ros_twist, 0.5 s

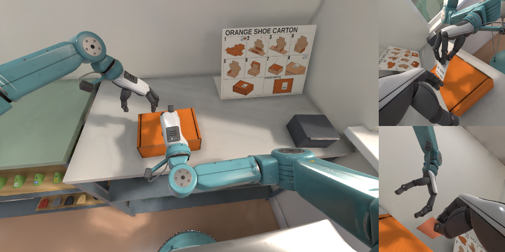R 499 -4 946, 86 -1 -51, 51 -1 86, 0, tips 15 38 124, 21 48 125, 4 51 125. L 560 91 937, 0 14 -99, 1 99 14, 75, tips 15 -2 125, 21 -92 125, 4 -91 126. Base. Head -10 52. Camera 152 -13 1330, 61 -11 -79, -17 -99 0

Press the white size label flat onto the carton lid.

right_twist: {linear: {x: -0.007, y: -0.004, z: -0.057}, angular: {x: 0.14, y: 0.34, z: -0.18}}
right_gripper: {position: 0.004}
right_thumb: {thumb_x: -0.004, thumb_y: -0.023, thumb_z: 0.004}
right_index: {index_x: 0.000, index_y: 0.023, index_z: 0.006}
right_middle: {middle_x: 0.000, middle_y: 0.016, middle_z: 0.002}
left_twist: {linear: {x: -0.013, y: -0.092, z: -0.037}, angular: {x: 0.01, y: -0.14, z: -0.03}}
left_gripper: {position: 0.075}
left_thumb: {thumb_x: 0.000, thumb_y: 0.000, thumb_z: 0.000}
left_index: {index_x: 0.000, index_y: 0.000, index_z: 0.000}
left_middle: {middle_x: 0.000, middle_y: 0.000, middle_z: 0.000}
cmd_vel: {linear: {x: 0.000, y: 0.000}, angular: {z: 0.000}}
head: {pan: 0.00, tilt: 0.00}
